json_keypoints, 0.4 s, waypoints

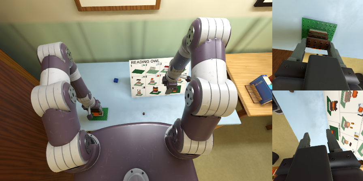R 388 -241 213, 0 0 -100, 100 -9 0, 49. L 338 234 90, 1 0 -100, -10 -100 0, 63. Base. Camera 8 -7 927, 48 -5 -88, -10 -99 0
{"right": {"points": [387.7, -241.8, 333.5, 353.5, -238.3, 213.4, 422.2, -244.4, 213.5]}, "left": {"points": [337.0, 233.9, 210.0, 333.6, 192.6, 89.9, 341.6, 275.3, 90.0]}, "base": [0.0, 0.0, 0.000]}

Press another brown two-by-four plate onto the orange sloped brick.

{"right": {"points": [387.7, -242.1, 333.5, 353.6, -238.5, 213.4, 422.2, -244.6, 213.5]}, "left": {"points": [337.1, 233.9, 209.1, 332.8, 183.7, 89.1, 342.5, 284.3, 89.2]}}
